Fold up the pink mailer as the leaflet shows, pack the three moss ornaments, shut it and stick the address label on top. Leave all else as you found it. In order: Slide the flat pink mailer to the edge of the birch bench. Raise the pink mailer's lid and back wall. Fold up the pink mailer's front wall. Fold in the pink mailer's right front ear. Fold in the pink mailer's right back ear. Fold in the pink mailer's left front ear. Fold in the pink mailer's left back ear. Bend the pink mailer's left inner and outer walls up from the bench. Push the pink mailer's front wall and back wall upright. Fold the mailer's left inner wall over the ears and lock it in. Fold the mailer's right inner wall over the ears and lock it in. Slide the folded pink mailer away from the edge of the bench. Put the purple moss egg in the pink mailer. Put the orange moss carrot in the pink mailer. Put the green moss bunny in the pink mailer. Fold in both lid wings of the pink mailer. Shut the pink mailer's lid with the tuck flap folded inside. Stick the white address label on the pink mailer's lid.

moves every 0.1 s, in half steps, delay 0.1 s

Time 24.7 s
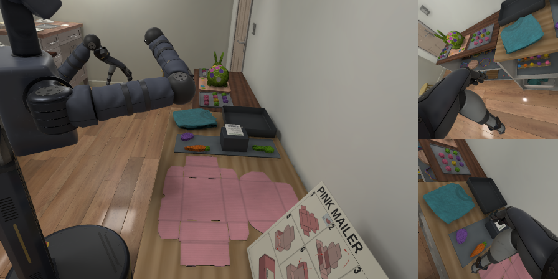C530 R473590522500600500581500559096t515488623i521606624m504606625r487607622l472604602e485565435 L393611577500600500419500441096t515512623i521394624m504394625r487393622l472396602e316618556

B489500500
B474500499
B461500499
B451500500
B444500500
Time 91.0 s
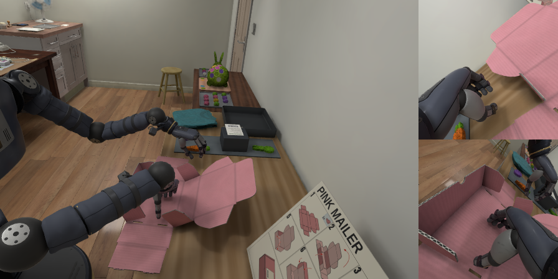C530 R474655408500600498497502600082t515499624i521595626m504595625r487596622l473596607e422609330 L500646469542590488412544518027t515474624i521432625m504432625r488432622l472430609e390645500

L500556502
L500550500
L498536500
L486518501500498500500
L474508504500494500500t500501501
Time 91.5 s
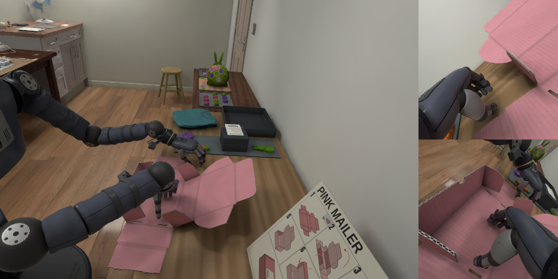C530 R474655409500600498497502600082t515499624i521595626m504595625r487596622l473596607e422609330 L500657469546588490414547519025t515472623i521432625m504432625r488432622l472430609e384649499

L468506506500492500500t500503501
L466504506500490500500t500505501
L468504506500488502500t500507502
L470498506500488502500t500508502
L482474505498492504500t499508502
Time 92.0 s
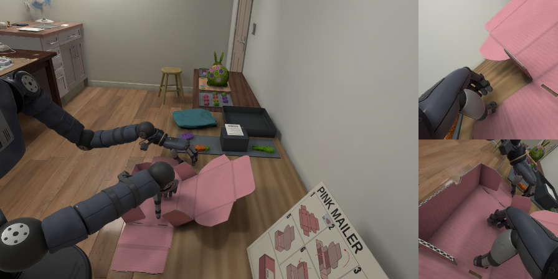C530 R474655408500600498497502600082t515499624i521595626m504595625r487596622l473596607e422609330 L492657470547588494413547511023t515470624i521432625m504432625r488432622l472430609e377654498

L494452504495498510500t499508501m500499500r500499500l500499500
L490454501491500519500t500502500
L478472503486502529500t500499499i500499500
L470482504484504531500r500499500
L470486504484504531500i500499500m500499500l500499500
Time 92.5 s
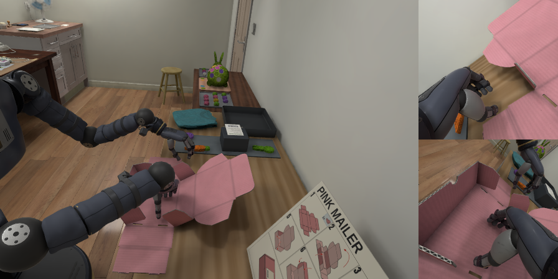C530 R474655409500600498497502600082t515499624i521595626m504595625r487596622l473596607e422609330 L486648471532594486406533507030t515477625i521432625m504431625r488431622l472429609e381651500

L470490504484502533500i500499500
L470492504484502533500t500501500i500498500m500498500r500498500l500498500
L470492504482502533500
L470492504482504533500
L470492504484504533500t500501500m500499500
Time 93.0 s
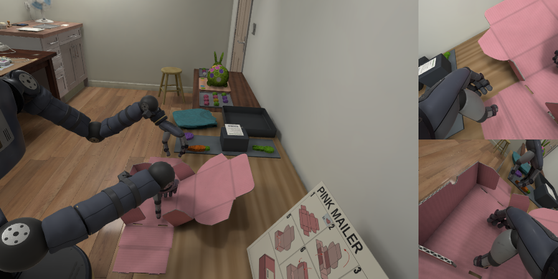C530 R474655409500600498497502600082t515499624i521595626m504595625r487596622l473596607e422609330 L477646471502595470400504506032t515477624i521430625m504430625r488429622l472427609e386646503

L470492502484502533500t500502500i500499500m500499500r500499500l500498500
L470494502484502533500m500499500
L472494502484502531500t500501500
L482496503491502519500
hold
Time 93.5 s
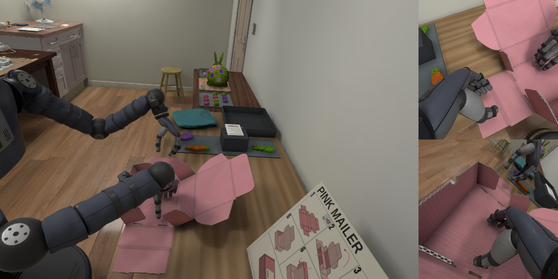C530 R474655409500600498497502600082t515499624i521595626m504595625r487596622l473596607e422609330 L467644471474586456404476510035t515478624i521429625m504428625r488428622l472425609e391642503

hold
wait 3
R496496500 L498498500
L496498500
hold
hold
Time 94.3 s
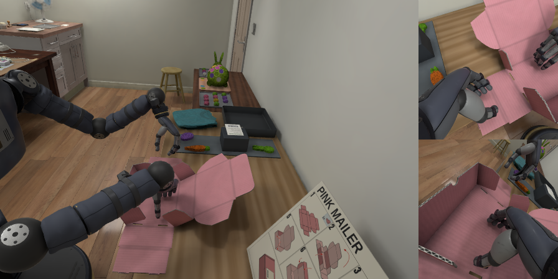C530 R473655409500600498497502600082t515499624i521595626m504595625r487596622l473596607e422609330 L467643472473586456404475510035t515478624i521428625m504428625r488428622l472425609e391641503

hold
R491512491500502500500
R485526483500504500500
R489532485500504500500
R498530494
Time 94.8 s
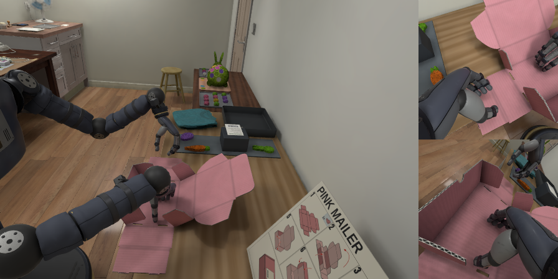C530 R471658407500600498499502600082t515499624i521595626m504596625r487596622l473596607e421611327 L467643472473586456404475510035t515478624i521428625m504428625r488428622l472425609e391641503

R510530497
R518528497
R518528495t499500500i499501500e507496515
Rm498499502
hold
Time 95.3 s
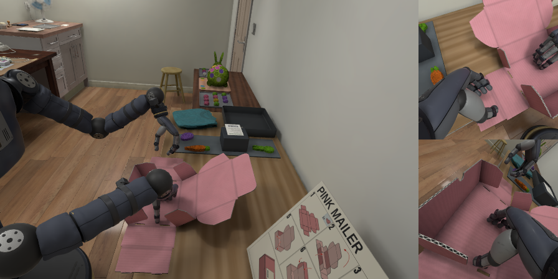C530 R474658407500600501499499600083t516498624i522595626m505596624r487596622l473596607e421611328 L466643472473586456404475510035t515478624i521428625m504428625r488428622l472425609e391641503

Rt498500500m498498502
L506502500500502498500t500501500i500499500m500499500r500499500
Rt498500500m498498502 L518502501501510490500
L530502504501520480500t500502500i500498500m500498500r500498500l500498500
Rt497500500 L534502504502526476500
